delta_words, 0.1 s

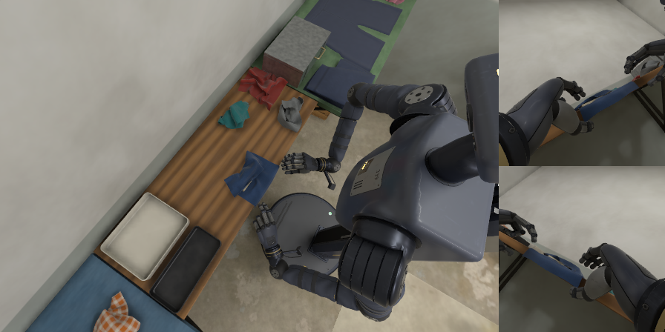R 216 874 343, -93 36 -10, -36 -93 -4, 56, tips 15 11 125, 21 82 125, 4 83 126, -12 83 122, -28 85 109. L 109 881 169, -33 35 88, 12 94 -33, 55, tips 15 -12 125, 24 -82 126, 6 -82 125, -10 -40 66, -21 -40 59. Base. Camera 876, 6 92 38, 100 -7 0

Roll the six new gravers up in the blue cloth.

R left 9 down 8 tipleft 1 close 1t500500500i500500500m500500500 L left 3 down 2 away 11 tipaway 0 open 1t500500500i500500500m500501500r500500499l499500499 B500500500
